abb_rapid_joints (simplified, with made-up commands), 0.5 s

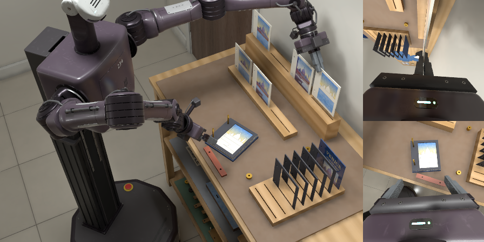R joints 123 6 -132 122 -18 -14 -56, 384 102 153, 25 51 -83, 94 -31 9, 110. L joints 95 47 -89 29 -68 35 39, 699 460 270, 54 -46 -71, 65 76 0, 2. Torso joints 765. Base. Camera 874 -925 1498, -32 59 -74, 90 42 -6
T_ROB_R: MoveAbsJ [123.0,5.7,-131.7,121.9,-18.0,-13.9,-55.6], v10, fine, tool0;
T_ROB_R: g_MoveTo 110.0;
T_ROB_L: MoveAbsJ [95.0,47.4,-89.3,28.6,-68.4,35.1,39.1], v10, fine, tool0;
T_ROB_L: g_MoveTo 2.3;
Set_torso [764.8];
Set_base [0.0,0.0,0.0];

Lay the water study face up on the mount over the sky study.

T_ROB_R: MoveAbsJ [123.0,5.7,-131.6,122.0,-18.0,-13.9,-55.6], v10, fine, tool0;
T_ROB_L: MoveAbsJ [84.6,60.4,-73.2,52.8,-69.8,33.6,60.8], v200, fine, tool0;
T_ROB_L: g_MoveTo 0.3;
Set_base [0.1,0.0,0.0];
